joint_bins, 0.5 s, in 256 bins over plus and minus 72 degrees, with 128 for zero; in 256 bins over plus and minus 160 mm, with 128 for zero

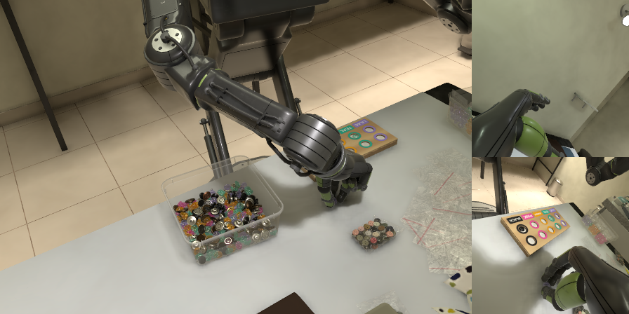R joints 70 10 -76 45 105 -85 -94, 522 -35 15, 0 -1 -100, -56 83 -1, 5, tips 14 35 124, 24 54 125, 6 56 124, -10 41 60, -22 40 54. L joints 38 39 -16 120 46 -44 89, 544 133 390, 38 -92 -11, -91 -35 -22, 96, tips 15 12 123, 21 -106 124, 4 -106 125, -13 -107 122, -28 -104 102. Torso joints 342. Camera 1066 -311 602, -77 15 -62, 26 96 -9

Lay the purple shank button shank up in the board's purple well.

128 128 128 128 128 128 128 53 128 125 128 128 134 128 128 133 129 128 128 131 129 127 132 128 128 128 128 128 128 128 255 128 128 128 128 128 128 128 128 128 128 128 128 128 128 128 128
